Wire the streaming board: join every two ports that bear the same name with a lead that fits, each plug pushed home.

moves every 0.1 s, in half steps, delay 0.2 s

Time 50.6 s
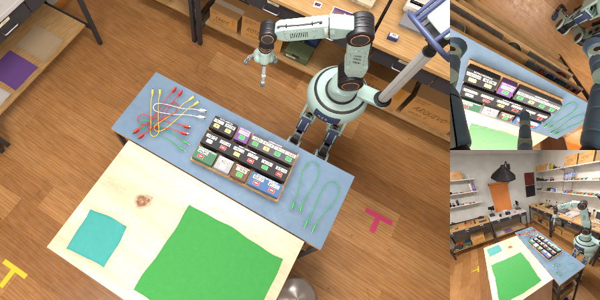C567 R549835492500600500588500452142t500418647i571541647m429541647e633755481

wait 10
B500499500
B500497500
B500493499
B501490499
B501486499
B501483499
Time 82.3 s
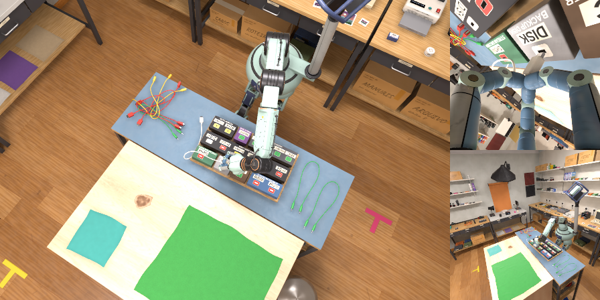C567 R504879391438574527486524404000t500493633i507503630m495508634e555804453

R498502501
R496506498
R496506498
R496506501
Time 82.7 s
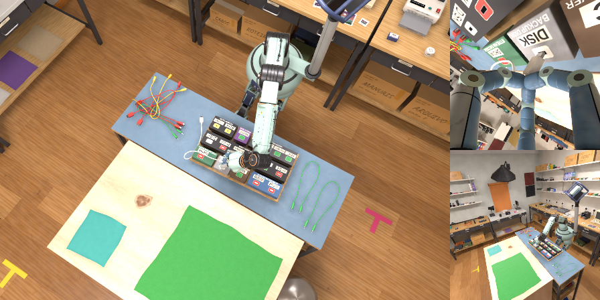C567 R504879392441577524487521403000t500493633i507503630m495508634e554799456

R497506500
R500508500
R502510499
R503512500
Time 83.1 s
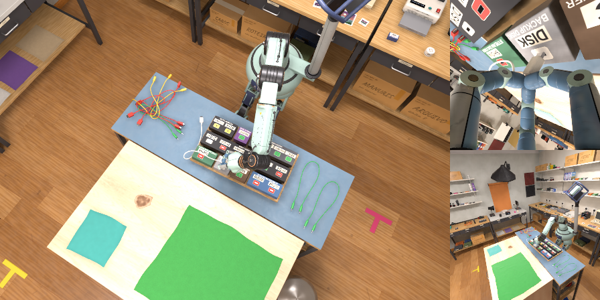C567 R503880392441577524487521403000t500493633i507503630m495508634e553800456

R501514502m512488489
R500518500t500511492i492496494m513487487
R500522500t500512492i490495493m515487486
R500526500t500513491m515486485
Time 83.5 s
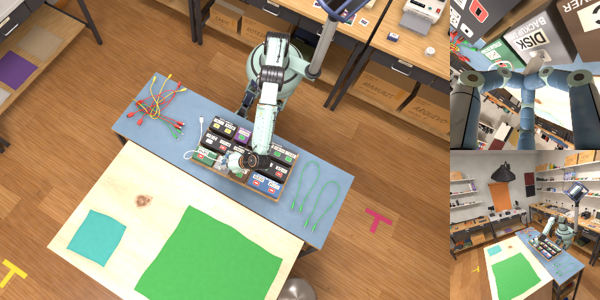C567 R503881392441577524487520403000t500493633i507503630m495508634e554801455

R498526501i490495493
hold
hold
R497508502
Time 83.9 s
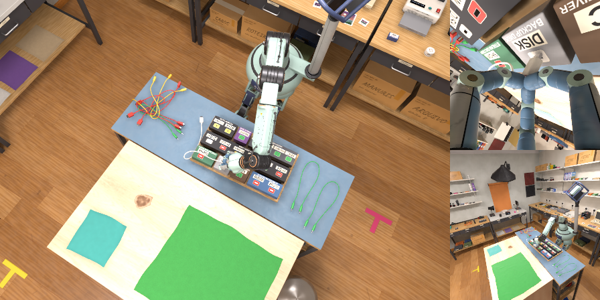C567 R504881391441577524487520403000t500493633i507503629m495508634e554801455

R497492502
R496484501
R497482500t500511492i491496494m513487487
Rt500509493i493497495m511488489
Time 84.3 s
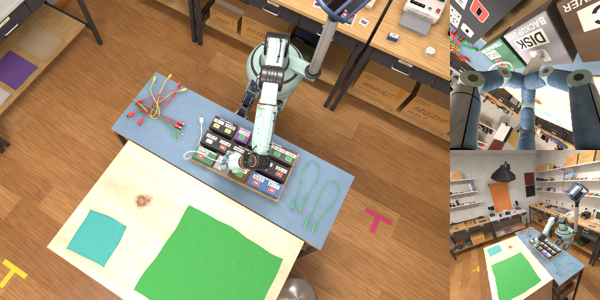C567 R503880392441577524487521403000t500493633i507503630m495508634e554801456

hold
hold
R502500499499510508500
R502498499499520518500
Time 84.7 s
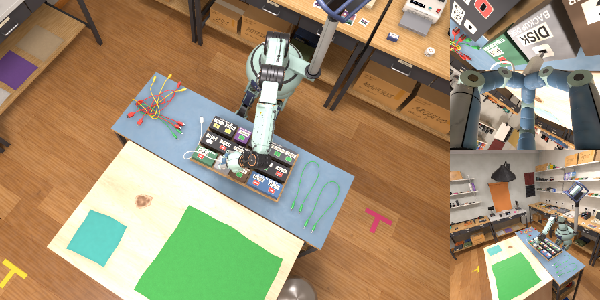C567 R503879392441577524487521403000t500493633i507503630m495508634e554800456

R503500498499524521500
R502502499499522521500t500510493m512488488
R500502500500514513500m511489489
hold
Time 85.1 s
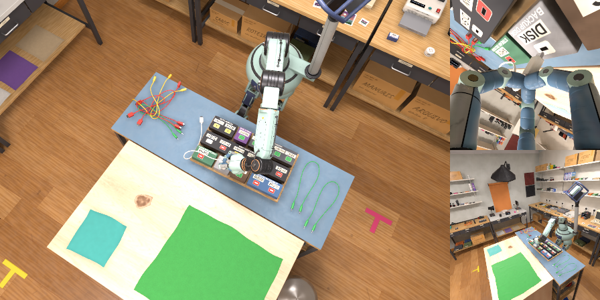C567 R504878391436570532471517406000t500493633i507503630m495508634e555805453

hold
hold
R502502499
R503508500
R503510500500502500500
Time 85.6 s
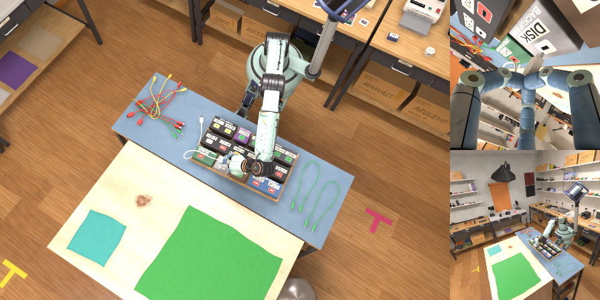C567 R503878392435568535467516407000t500493633i507503630m495508634e556809451

R500510500
R497510500
R494508499
R496506501
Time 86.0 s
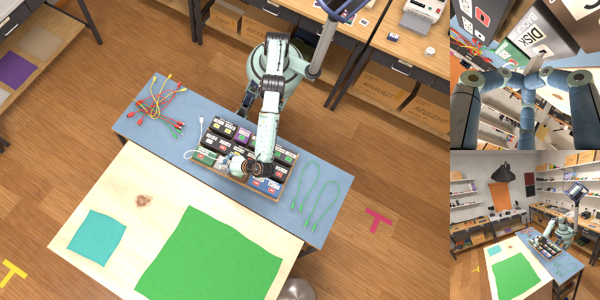C567 R504880392435568535466516407000t500493633i507503630m495508634e556810451

R498506501
R500510500m512488489
R500514500t500511492i491496494m513487487
R500516500t500512491i490495492m515487485
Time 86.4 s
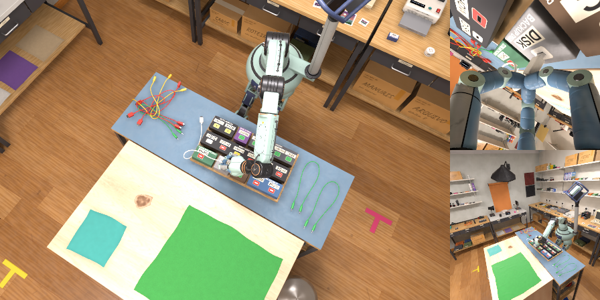C567 R503881392435568535466516407000t500493633i507503630m495508634e555811450

R500518500m515486485
R500522500502500499500
R500524500
R498518501
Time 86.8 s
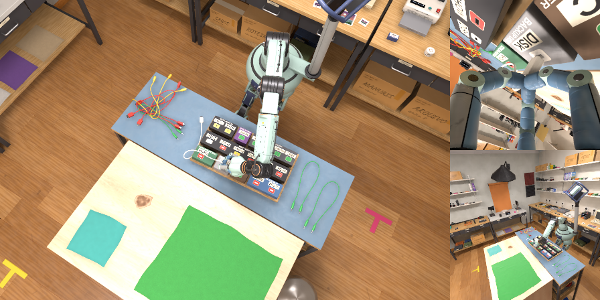C567 R503882392435568535466516407000t500493633i507503630m495508634e555812450

R498518501
hold
hold
R498508501
R498498501m516487485
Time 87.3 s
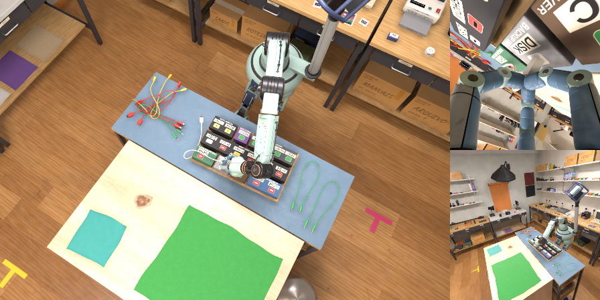C567 R503883392435568535466516407000t500493633i507503630m495508634e555812450

R500496500t500508494i494497495m511490489
R502494499t500500497i499501499m502496494
R503492498t500488500i509506502m489503498
R505490496t500486501i510507503m487504499
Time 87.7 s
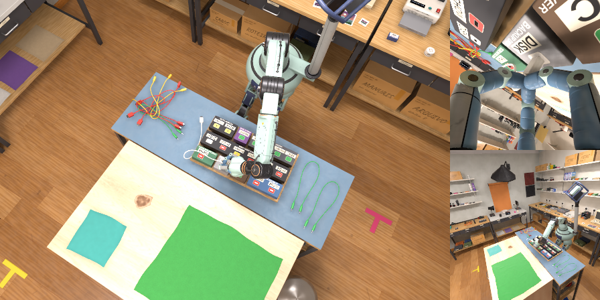C567 R503883392436568536466517407000t500493633i507503630m495508634e555812450

R511486494t500489500m488503500
R517480492t500496499m494501500
R523466487t500500499m498500500
R526452487498498501500i501501500
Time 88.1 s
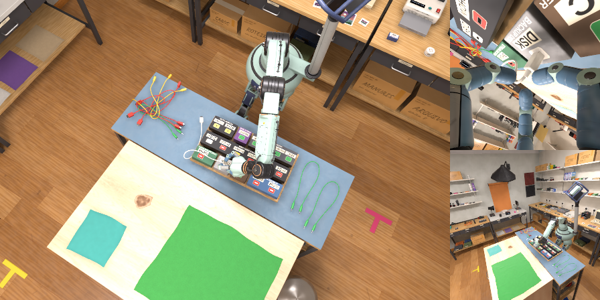C567 R505880391436568535466516407023t500479633i516509633m483510632e556812450

R514444502492494503500
R496444518485488504500
R473454537477486503500
R451470548470488501500
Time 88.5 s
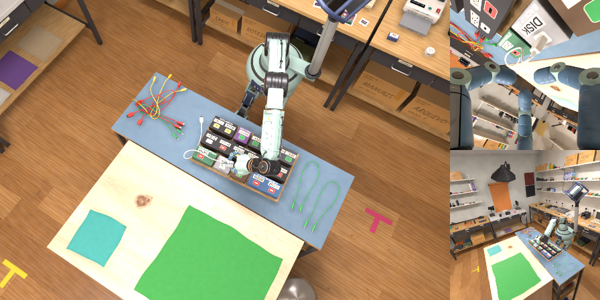C567 R509870390433568531469512406024t500480632i517510633m482510632e559806452

R432482553464492500500
R422490553463496498500
R418494557463500496500
R417498560464502493500
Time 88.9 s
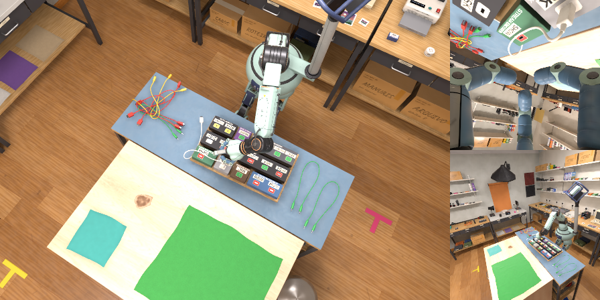C567 R497864399431572509477489403025t500480632i518510633m482510632e555784467

R421502562464504490500
R427506565464506490500
R437508569465506487500
R447510572466506486500
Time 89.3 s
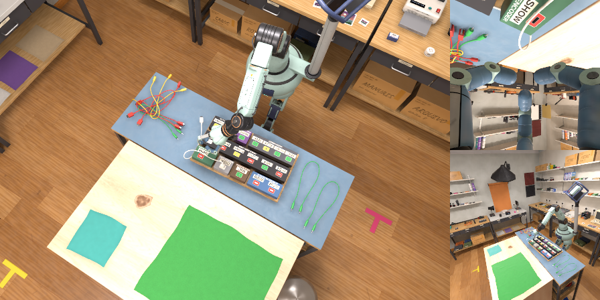C567 R482864410434575492474468409025t500480632i518510633m482510632e548772483

R460512575466506483500
R475514575468506482500
R490514574470508481500
R500514571473508478500
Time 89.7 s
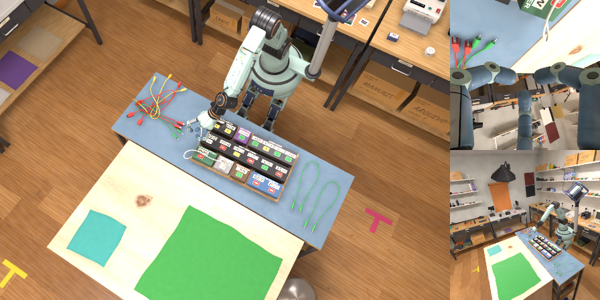C567 R469867427442577473465447423025t500480632i518510633m482510632e545765496

R505514552481506482500
R504510535486504488500
R504508525488502491500
R507510525490502490500
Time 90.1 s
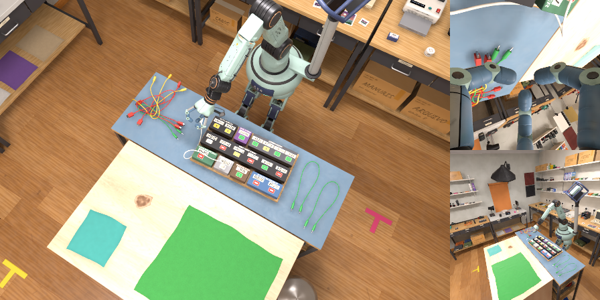C567 R469870440451578462454440435025t500480632i518510633m482510632e545761505

R510512525491504489500
R510512533488506484500
R517516545483506478500
R519522554479508473500
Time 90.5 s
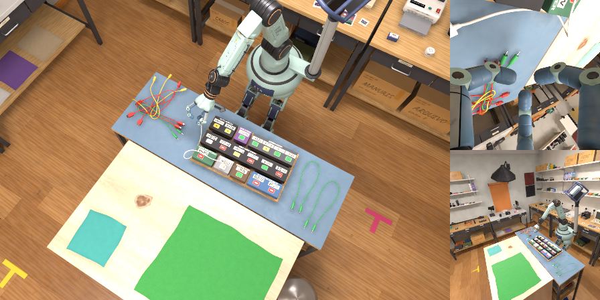C567 R471872445456578457448438442025t500480632i518510633m482510632e545760508

R518522552476510473500
R516524546478512472500
R512526541479512470500
R508530537479512470500
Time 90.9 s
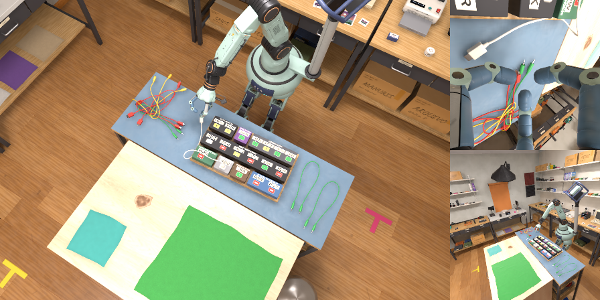C567 R475876455467578446433441456025t500480632i518510633m482510632e544759512

R503532533479512470500
R499534528479512470500
R494536525479512470500
R492538516486508475500
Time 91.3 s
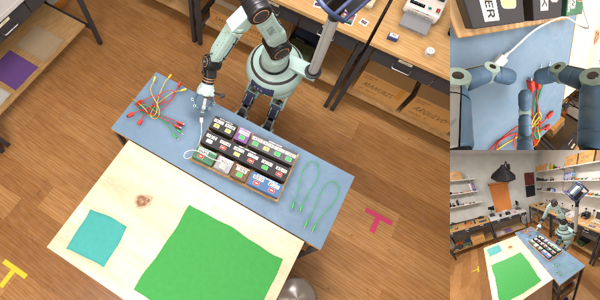C567 R477882463479575437417452471025t500480632i518510633m482510632e536762513

R492540506491504482500
R494530499494502489500
hold
hold
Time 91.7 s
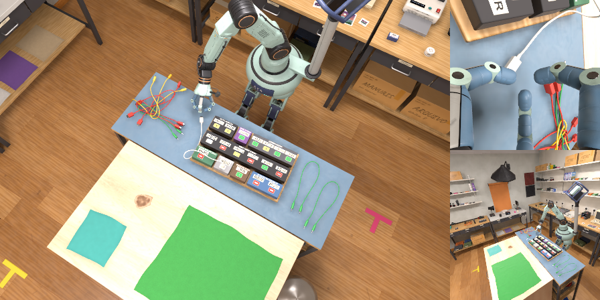C567 R476890465488571430409464480025t500480632i518510633m482510632e523768513

R500502497501498502500
R500518477506486501500
R499532460510476500500
R500542464509476498500
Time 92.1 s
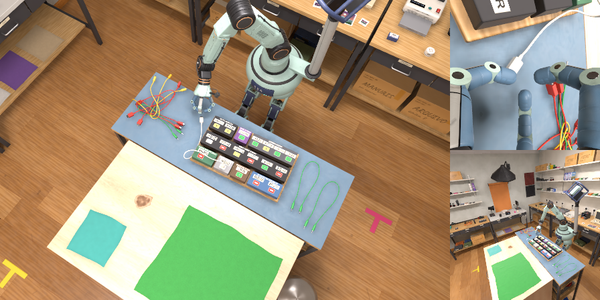C567 R476891465488571430409465479025t500480632i518510633m482510632e521770512

R498542478504484499500
R500530490503492500500
R500514497
hold
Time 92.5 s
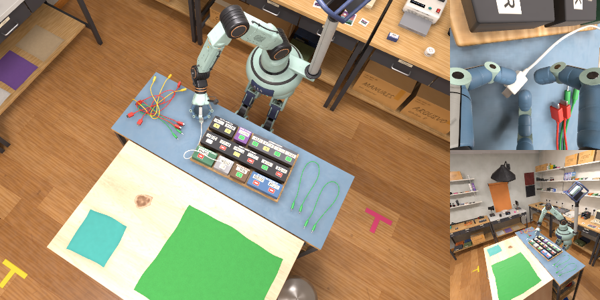C567 R476900458500575433413467463025t500480632i518510633m482510632e515776507

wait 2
Rt500505500i496497500m504498500
hold
Ri495497500m504498500
Rt500498500i495497500m499500500
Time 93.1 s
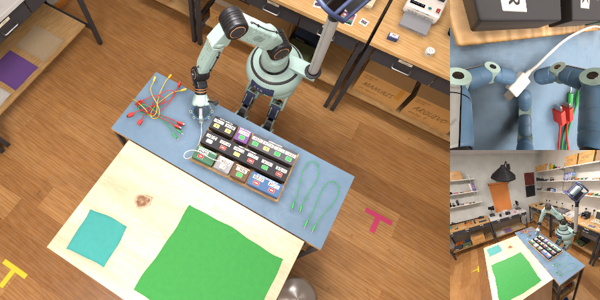C567 R476901458500575434413467463023t500481632i517510633m483510632e514777507

Ri495497499
Ri495497499
Ri495497500
hold
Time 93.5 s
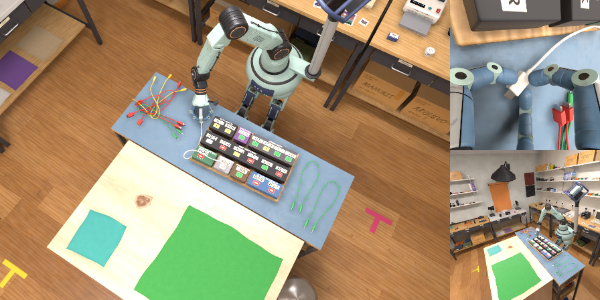C567 R476901458500575434413467463018t500481633i511506633m484510633e514777507

Ri496498501
Rt500503499i497499498m504497498
Rt500508496i493496493m510494494
Rt500503500i498499500m502499500
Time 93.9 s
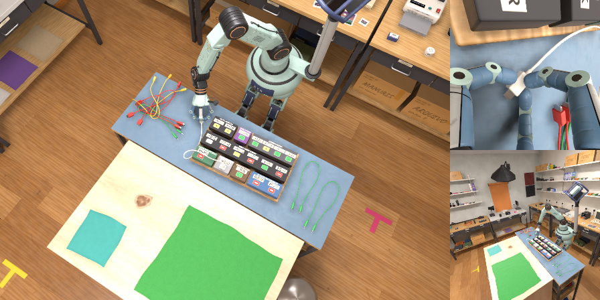C567 R476901458500575434413467463015t500481633i507504633m483510633e514777507

Rt500504498i497498499m504496497
Rt500508495i494496497m509492493
Rt500509493i492495493m512491490
Rt500507495i495497496m510492492
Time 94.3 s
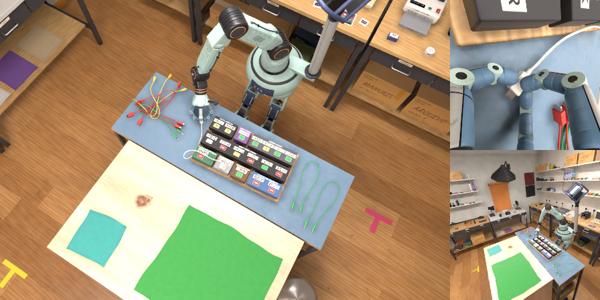C567 R476901458500575434413467463009t500483633i502501631m485510633e514777507

R500496500i498499499m509491492
R500490500t500508495i501501503m508490492
R500482500
R500476500
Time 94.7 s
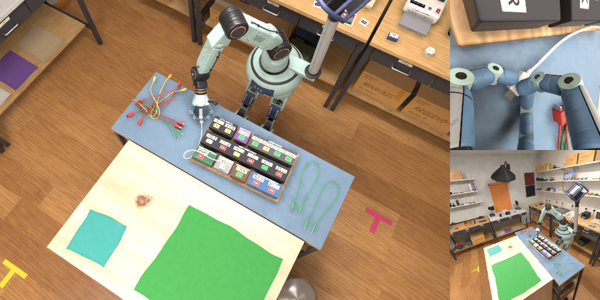C567 R476901458500575434413467463009t500483633i498499627m486511632e514777507

R500470500t500508494i502502504m508489492
R500464500
R500468500m507488492
hold
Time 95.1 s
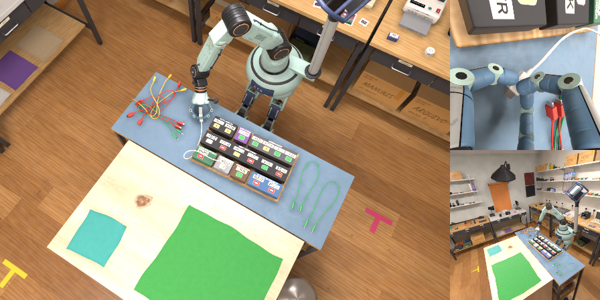C567 R476896458500575434413467463008t500483633i498499627m486511633e517774508

Ri503502504m507487491
hold
hold
Rt500510493
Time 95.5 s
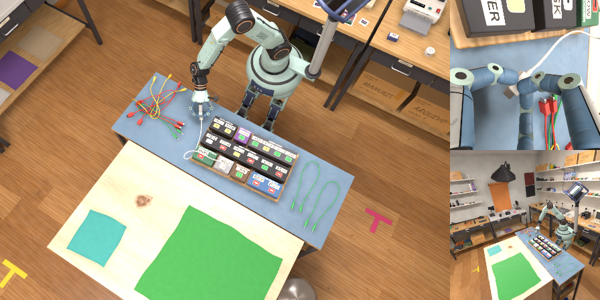C567 R476892458500575434413467463008t500483633i498499628m486510633e520771509

R492500503500494500500
R477500516500482500500
R466500524499474498500
R461502528499470498500
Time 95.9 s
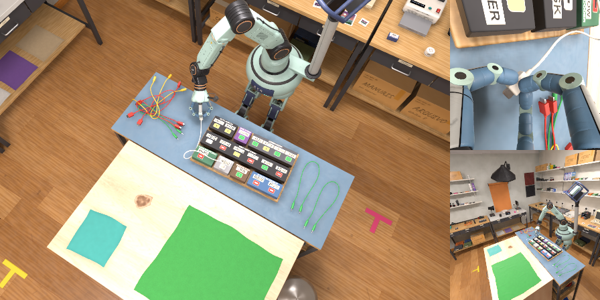C567 R475892458501575434414467461008t500482633i500500630m485510633e519772509

R461502525498470501500
R461502525498470501500
R464508526500472500500
R466516524500472500500
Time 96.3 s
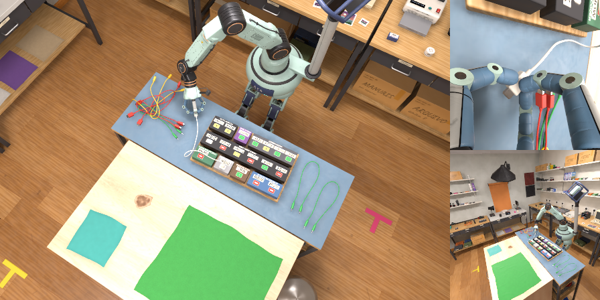C567 R468892464515575435424466444008t500482633i500501630m485510633e511777512

R472524519500474500500
R485536510500478500500
R497534502500486500500t500506496m505494495
R502518499500494500500t500501500i500500501m501499500
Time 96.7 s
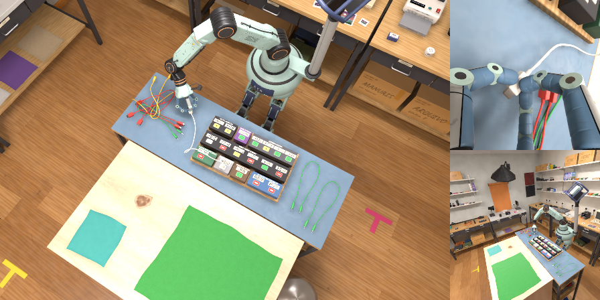C567 R461895469528575440437466430008t500482633i500501631m485510633e502786513

Rt500498500i502501500m498501500
Rt500496500i504502500m496502500
Rt500491500i512507501m492504500
Rt500496500i516509502m495502500
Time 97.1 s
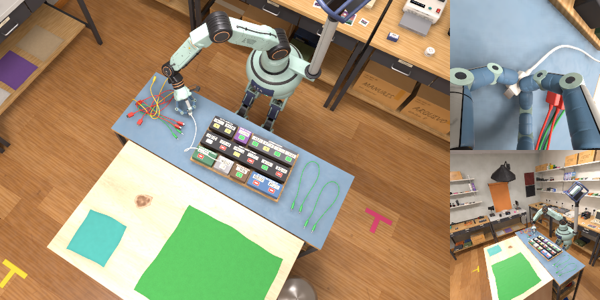C567 R461900469532575442442467426009t500482633i500501631m485510633e499790513

Rt500500499i514508502m499500500
hold
hold
Rm501499500
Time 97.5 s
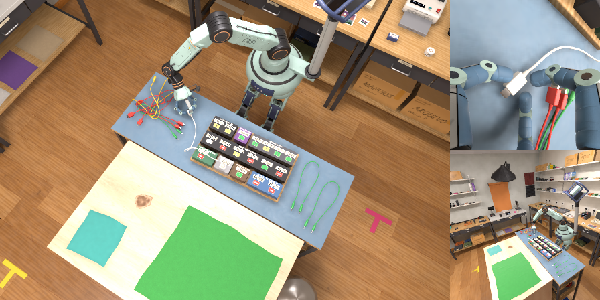C567 R461900469532575442442466426026t500476633i513508632m479513633e499790513

R498488504i501500500
R493464511
R489448519
R487446525
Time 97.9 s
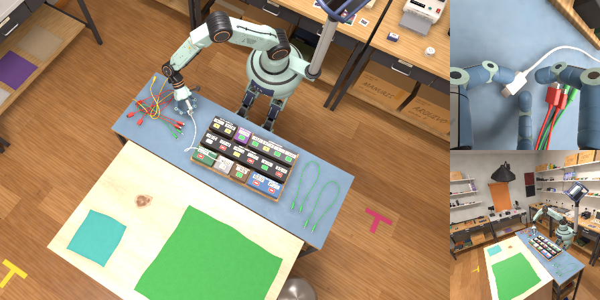C567 R461899469532575442442467426028t500478632i518511633m481511633e499789513

R487460523
R493480511
hold
R500500500
